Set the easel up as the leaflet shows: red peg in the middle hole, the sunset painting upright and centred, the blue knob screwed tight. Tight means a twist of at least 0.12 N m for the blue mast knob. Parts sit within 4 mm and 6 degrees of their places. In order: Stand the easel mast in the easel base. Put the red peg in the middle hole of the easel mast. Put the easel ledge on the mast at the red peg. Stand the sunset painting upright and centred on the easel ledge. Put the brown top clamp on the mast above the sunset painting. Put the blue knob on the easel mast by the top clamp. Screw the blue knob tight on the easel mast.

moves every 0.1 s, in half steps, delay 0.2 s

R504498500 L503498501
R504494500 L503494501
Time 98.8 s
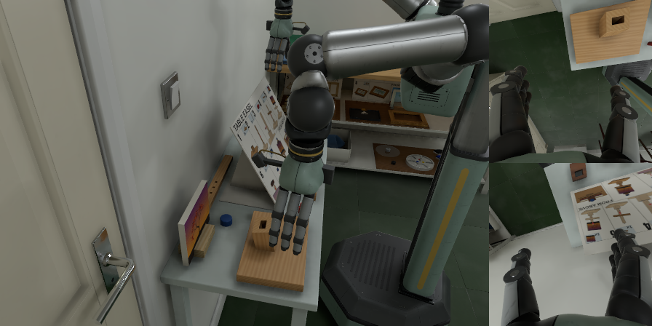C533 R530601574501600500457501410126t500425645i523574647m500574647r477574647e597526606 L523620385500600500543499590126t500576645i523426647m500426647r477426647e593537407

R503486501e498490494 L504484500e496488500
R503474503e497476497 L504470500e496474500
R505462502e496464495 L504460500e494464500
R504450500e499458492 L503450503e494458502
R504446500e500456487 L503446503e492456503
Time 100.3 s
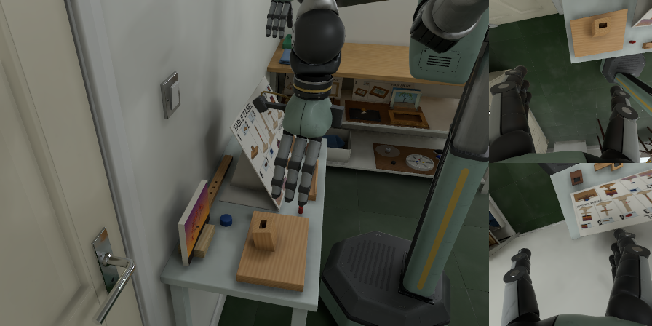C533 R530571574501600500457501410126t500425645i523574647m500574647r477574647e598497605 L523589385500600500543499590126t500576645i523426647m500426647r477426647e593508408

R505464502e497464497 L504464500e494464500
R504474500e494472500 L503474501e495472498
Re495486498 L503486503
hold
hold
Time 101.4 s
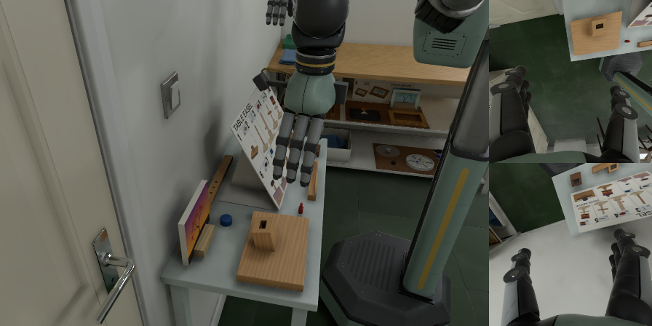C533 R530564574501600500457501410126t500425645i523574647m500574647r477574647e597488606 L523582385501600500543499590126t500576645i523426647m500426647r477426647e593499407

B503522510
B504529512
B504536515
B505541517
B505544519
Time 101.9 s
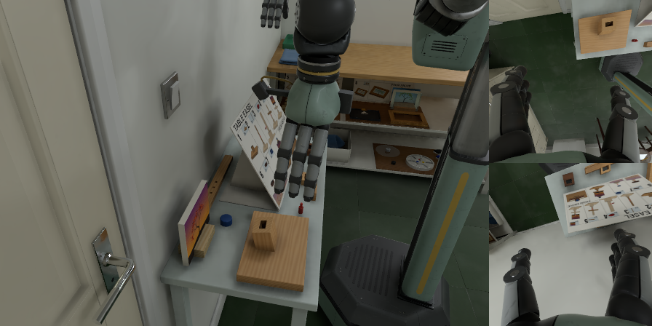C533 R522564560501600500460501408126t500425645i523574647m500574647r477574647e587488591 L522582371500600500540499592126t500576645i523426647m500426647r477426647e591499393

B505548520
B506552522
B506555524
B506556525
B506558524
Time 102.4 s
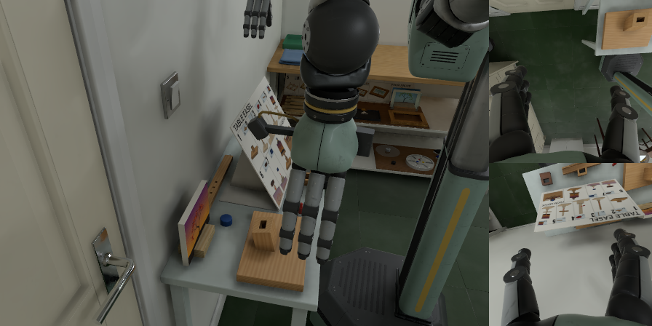C533 R507563527501600500467501405126t500425645i523574647m500574647r477574647e568488563 L521581338500600500533500595126t500576645i523426647m500426647r477426647e588499365

R504498500 B506557524
B506556524
B506556524
B506551522
B506548521
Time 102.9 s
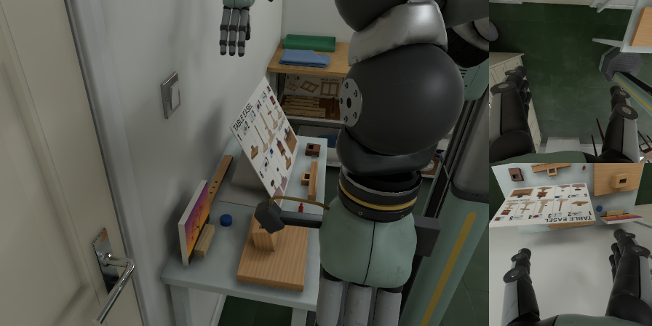C533 R491563482501600501477501403126t500425645i523574647m500574647r477574647e550488528 L524582295500600501523499597126t500576645i523426647m500426647r477426647e588499332

B505545519
B504540517
B504534515
B504529513
B503522509
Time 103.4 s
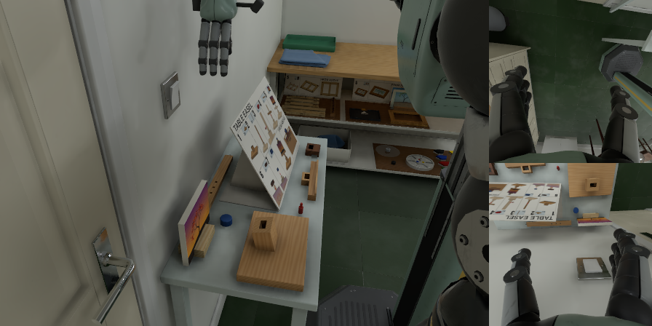C533 R483564452501600501484501401126t500425645i523574647m500574647r477574647e538488500 L528582268500600501517499599126t500576645i523426647m500426647r477426647e590499308

B502516507
B501510504
hold
hold
hold
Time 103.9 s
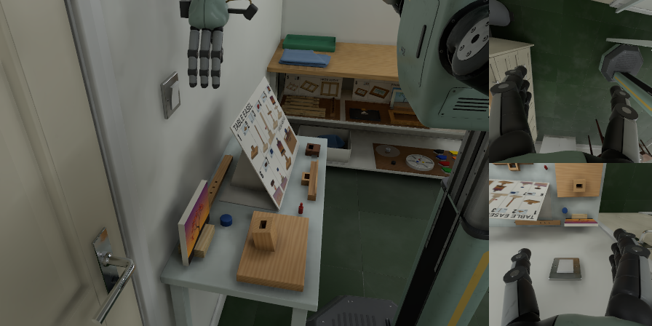C533 R480563440501600501486501401126t500425645i523574647m500574647r477574647e535488491 L530582257500600501514499599126t500576645i523426647m500426647r477426647e591499300

hold
hold
hold
hold
hold
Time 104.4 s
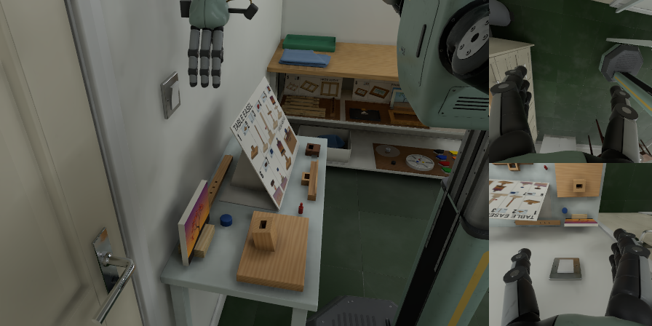C533 R480563440501600501486501401126t500425645i523574647m500574647r477574647e535488491 L530582258500600501514499599126t500576645i523426647m500426647r477426647e590499300

hold
R508502505495504498500 L498508511503502508500e506502498
R513508506487508494500t500501500i500499500m500499500r500499500e494506530 L491524521507504514500t500498500i500502500m500502500r500502500e521504499
R520518508477514489500e494510564 L483548534512506527500t500497502i500502501m500502501r500502501e545520494
R528526511467518486500t500507502i500497501m500497501r500497501e494520594 L474566546518506538500t500499500i500501500m500501500r500501500e565546487
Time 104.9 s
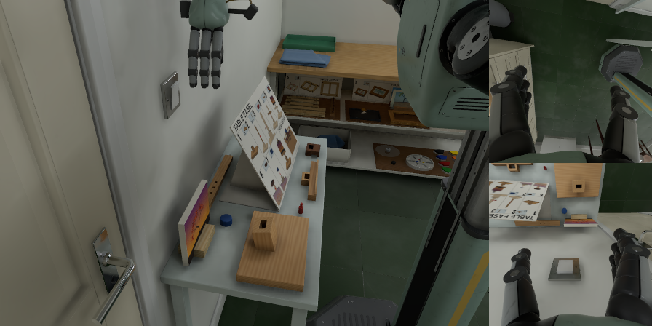C533 R481564440503600498484499401126t500425645i523574647m500574647r477574647e534489495 L529583258497600502515498599126t500576645i523426647m500426647r477426647e593499300

R532530512461522482500t500502500i500498500m500498500r500498500e495534613 L469578554521508546500e569566485
R535530513457524482500t500504500i500496500m500496500r500496500e496556621 L464584558522510547500i500501500m500501500r500501500
R534532511457526482500t500502499e496580623 L462582563522512547500t500497500i500504500m500504500r500504500
R532534512456526480500t500503499i500496499m500496499r500496499e504594620 L461580572521516546500t500498500i500501500m500501500r500501500
R532534512456524480500t500503499i500496499m500496499r500496499 L463568580515520539500t500491503i500504501m500504501r500504501
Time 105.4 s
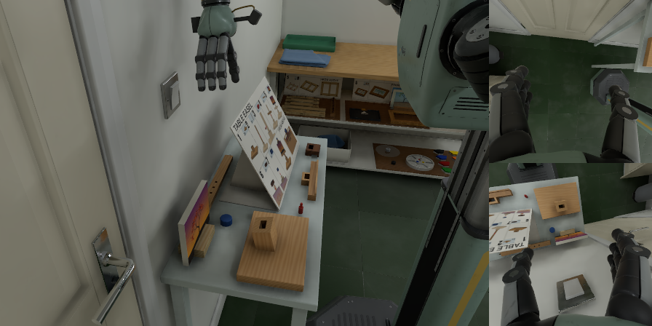C533 R489573442513591461461469413121t500430646i523569647m500569647r477569647e534501525 L519605274459588524527487595126t500574645i523429647m500429647r477429647e610515297

R534534511457526482500t500504500i500496500m500496500r500496500 L467556589507526531500t500499500i500501500m500501500r500501500
R534534511457526482500t500503500i500495500m500495500r500495500 L472538598500530523500t500498500
R534534511457524482500t500504500i500495500m500495500r500495500 L479524604494534517500t500492502i500504501m500504501r500504501
R536534510459524481500t500507500i500495500m500495500r500495500 L483510609488538509500t500501498i500500499m500500499r500500499
R536534510459524481500t500509500i500495500m500495500r500495500 L485502610482540504500t500498500i500501500m500501500r500501500
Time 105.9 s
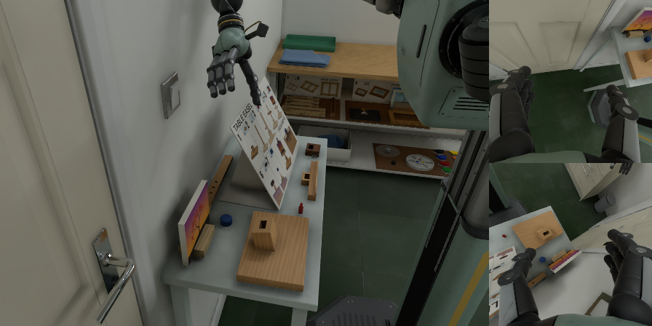C533 R497581443514569429438450439111t500434645i523563647m500563647r477563647e542529553 L510618296446574540550490586119t500569646i523432647m500432647r477432647e612525295

R536536510457526482500t500509500i500495500m500495500r500495500 L488498611479542501500t500504498i500498499m500498499r500498499
R536536510456526480500t500508500i500495500m500495500r500495500 L488496611478542499500i500499499m500499499r500499499
R536536510456526480500t500506499i500495500m500495500r500495500e575574541 L488494613480542499500
R535534508458524484500t500506499i500495500m500495500r500495500e571568529 L488496611481540501500
R536536506458524484500t500505500i500495500m500495500r500495500e567568520 L487496609479542501500
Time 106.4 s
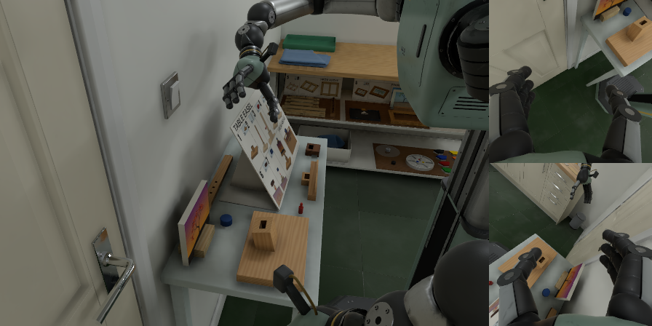C533 R506591445501531405417448482091t500446645i523555647m500555647r477555647e561553567 L506618329463581545582506558119t500569645i523432647m500432647r477432647e602524293

R536538506457526482500t500506500i500495500m500495500r500495500 L488496611478542499500
R536536506457526482500t500505500i500495500m500495500r500495500 L488494611480540499500
R537538508457526482500t500506500i500495500m500495500r500495500 L487496614481542501500
R537536508457524482500t500506500i500495500m500495500r500495500 L487496614479540501500
R538538505459524481500t500506500i500495500m500495500r500495500 L487496614478538499500
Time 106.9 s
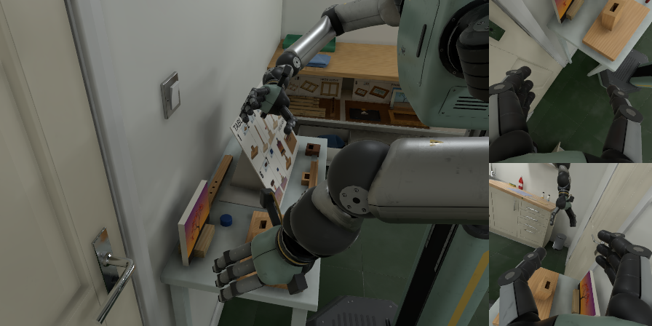C533 R515599446480495402409463521078t500453645i523548646m500548646r477548646e578571570 L503618359479589540597514520120t500570645i523432646m500432646r477432646e580534292

R537538503459526481500t500506500i500495500m500495500r500495500 L484496613482534498500e359556546
R537536503457526482500t500506500i500495500m500495500r500495500 L484500613486528497500
R537532501460524483500t500504500i500495500m500495500r500495500 L482502613488522496500e364534576
R533530503465524485500t500504500i500495500m500495500r500495500 L481504611490516495500e371512588
R526522501472518489500t500503500i500495500m500495500r500495500 L480506612491510493500e378484596
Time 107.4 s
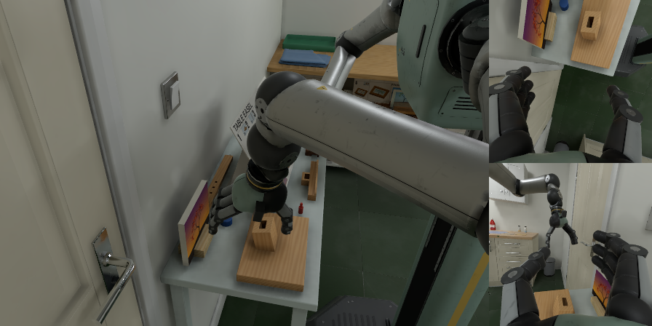C533 R524609447455465418414493550063t500460645i523541646m500541646r477541646e592590563 L498618389491595531599513489120t500570645i523432646m500432646r477432646e544547306

R519512499482510492500i500499500m500499500r500499500 L477508611493504492500e392466600
R509504501492506496500t500507499i500497500m500497500r500497500 L476508607495498493500e410472602
Rt500501500i500499500m500499500r500499500 L476508607497496492500e425490602
Rt500502500i500498500m500498500r500498500 L477510606499494492500e436500605
Rt500498500i500498500m500498500r500498500 L477510606499494492500e443492611
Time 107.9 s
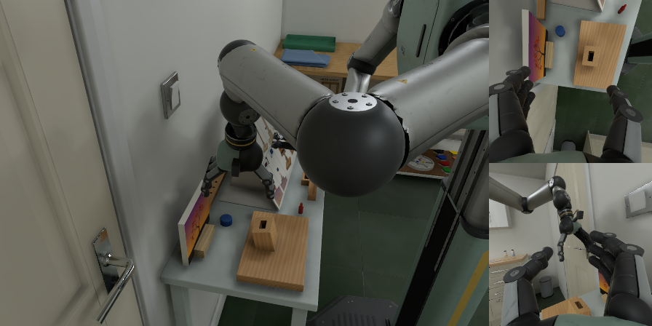C533 R527612448444457429419506559054t500465645i523537647m500537647r477537647e598598556 L492621420499597525599505485120t500570645i523432646m500432646r477432646e516542333

L476510609499496492500e449484617
Rt500499500i500499500m500499500r500499500 L476510607497496492500
L477514605497496492500
L480524601499496492500
L486550578498500494500
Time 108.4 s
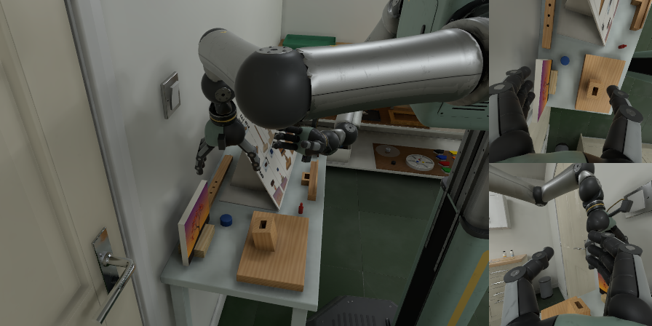C533 R527612448445457428419506559054t500464645i523535647m500535647r477535647e598598557 L485625449507597522599495490120t500570645i523432646m500432646r477432646e505541365

L490574555499506496500
L497586533497508497500
L501586519498508501500
L503584514497510503500
L504580511498510505500
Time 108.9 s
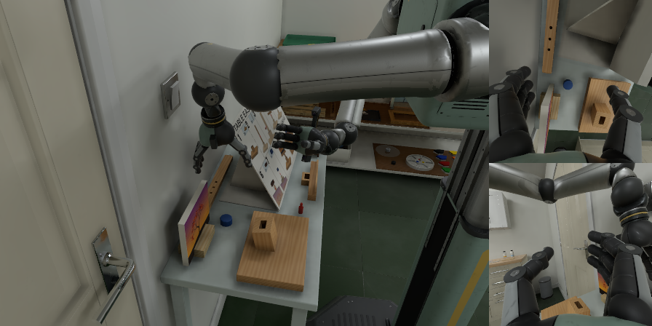C533 R527612448445457428419506559054t500464645i523535647m500535647r477535647e598598557 L483641463512597519599490486120t500570645i523432646m500432646r477432646e505551386

L502572512498508505500
L503564508496508506500
L503548508
L501528504499504503500
L502512499499502503500
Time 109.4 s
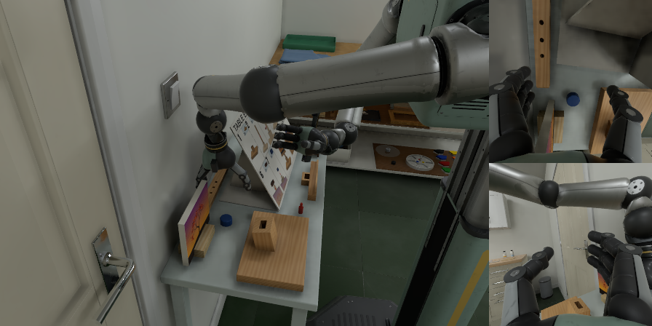C533 R527612448445457428419506559054t500464645i523535647m500535647r477535647e598598557 L483662467510598515597493478120t500570645i523432646m500432646r477432646e509561397

hold
L503498497
hold
hold
hold
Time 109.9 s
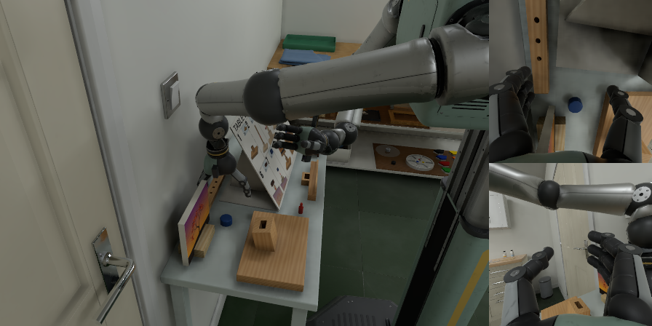C533 R527612448445457428419506559054t500464645i523535647m500535647r477535647e598598557 L483664467509599514597494477120t500570645i523432646m500432646r477432646e509562398

hold
R502498495 L503496497
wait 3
L499504496
L497510497499500503500
L492522496496500506500
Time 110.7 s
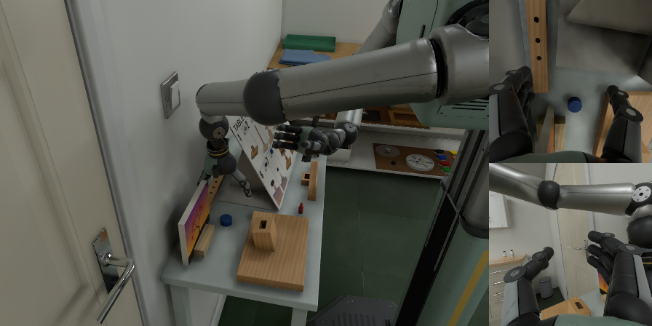C533 R527612447445457428419506559054t500464645i523535647m500535647r477535647e598598557 L483664467509599514597494477120t500570645i523432646m500432646r477432646e509562398

L489530498493500509500
L489534498493500509500
L493532498495498508500
L499526498496498506500
L505520496496498501500
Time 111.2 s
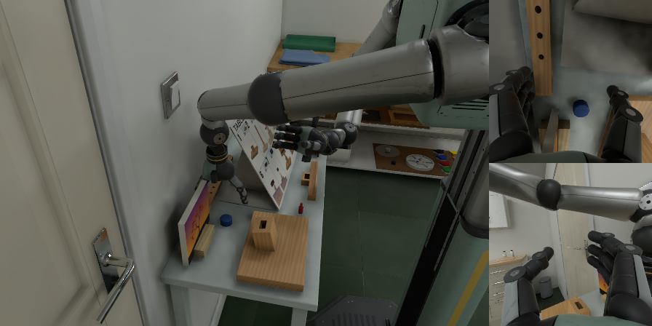C533 R527612447445457428419506559054t500464645i523535647m500535647r477535647e598598557 L480672467504600509597499478120t500570645i523432646m500432646r477432646e512565404

L510508498499496498500
L514500497500494496500
L516494496500494496500
L516494496500496496500
L512496498500496496500
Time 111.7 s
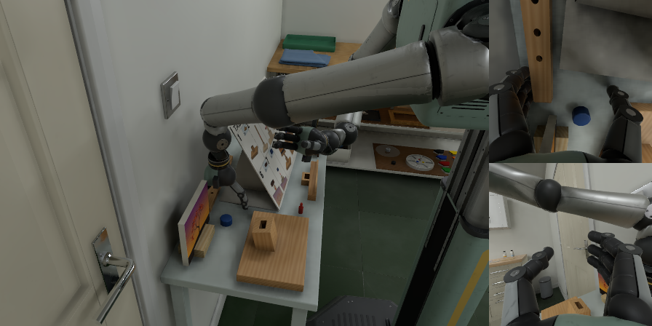C533 R527612447445457428419506559054t500464645i523535647m500535647r477535647e598598557 L482675467504600508598497482120t500570645i523432646m500432646r477432646e514567406

L509498497
hold
hold
hold
L500498500t500496499i500504500m500504500r500504500
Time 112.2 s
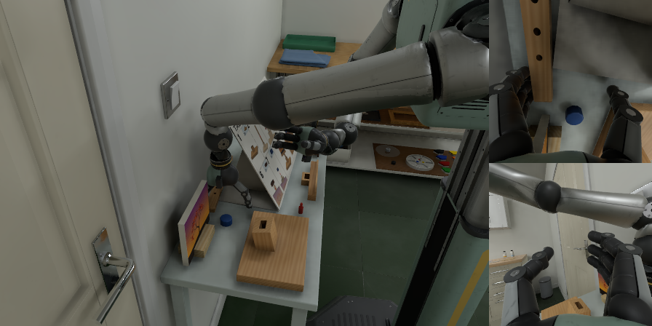C533 R527612447445457428419506559054t500464645i523535647m500535647r477535647e598598557 L484675467506600508599495484120t500570645i523432646m500432646r477432646e513568405

L496498501501500502500t500495501i500503501m500503501r500503501
L492498501501500504500t500499500i500502500m500502500r500502500e501494508
L491500499500498506500t500497500i500504500m500504500r500504500
L491500499t500494500i500505500m500505500r500505500
L493500498501500504500t500491500i500506500m500506500r500506500
